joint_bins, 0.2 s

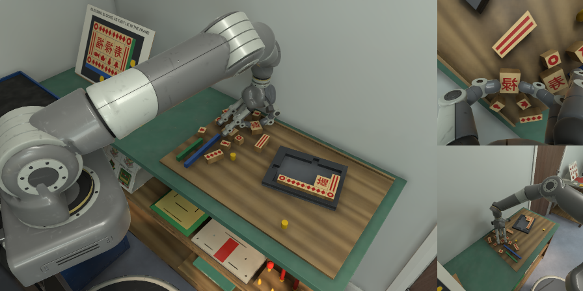R joints 0 74 42 66 -66 68 -137, 689 261 33, -3 1 -100, -96 28 3, 32, tips 0 -30 158, 30 119 162, 0 25 160, -30 121 160. Torso joints 838. Camera 124 -485 805, 36 64 -68, 87 -49 0

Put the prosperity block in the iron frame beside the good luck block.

128 126 128 129 128 129 128 28 128 128 128 128 123 132 128 128 128 128 126 129 128
